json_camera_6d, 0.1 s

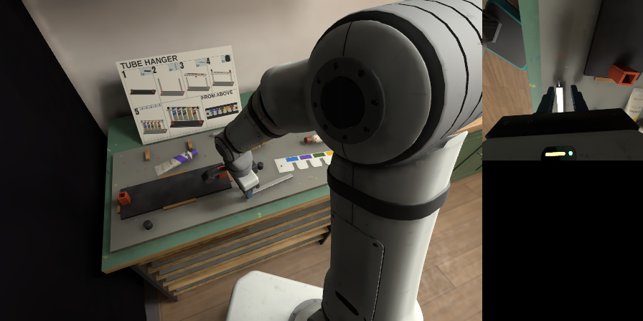R 13 91 687, 14 59 79, -50 -65 57, 32. Base. Head 14 49. Camera 623, 0 -66 -75
{"arm": {"position": [0.013, 0.091, 0.687], "rotation": [-0.853, 0.477, -0.211, -0.504, -0.648, 0.571], "gripper": 0.032}, "base": [0.000, 0.000, 0.000], "head": [0.247, 0.855]}

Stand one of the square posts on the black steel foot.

{"arm": {"position": [0.017, 0.076, 0.671], "rotation": [-0.855, 0.477, -0.204, -0.500, -0.651, 0.572], "gripper": 0.032}, "base": [0.000, 0.000, 0.000], "head": [0.247, 0.855]}
